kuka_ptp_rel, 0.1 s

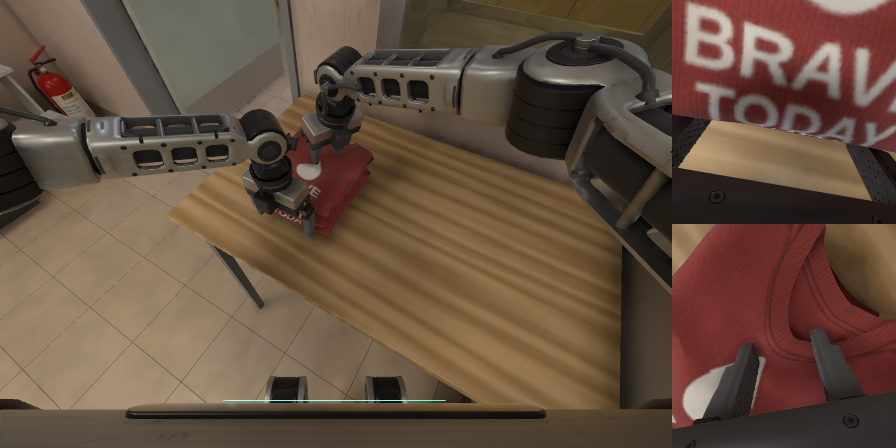R joints 83 1 -105 51 -91 59 -160, 586 22 827, 23 15 -96, 54 -84 0, 44. L joints 73 29 -96 92 74 -76 36, 440 106 780, 0 0 -100, -49 -87 0, 110. Torso joints 392. Base. Head 0 56. Camera 111 0 1253, 56 0 -83, 0 -100 0

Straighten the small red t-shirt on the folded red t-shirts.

R: PTP_REL {A1 -0.11, A2 -0.28, A3 0.12, A4 -0.70, A5 0.15, A6 0.07, A7 -0.47}
R: GRIP(44.0)
